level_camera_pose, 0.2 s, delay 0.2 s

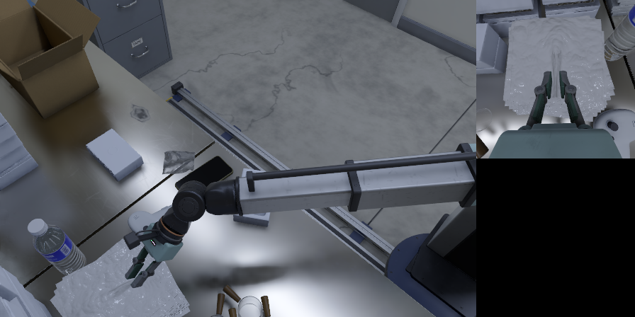R -230 836 284, -58 66 -48, -64 0 77, 14. Base. Camera 1682, 0 81 59, 100 0 0
R442709321442566452436500577014 B500500500

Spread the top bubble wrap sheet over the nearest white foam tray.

R443709321442566452436500577007
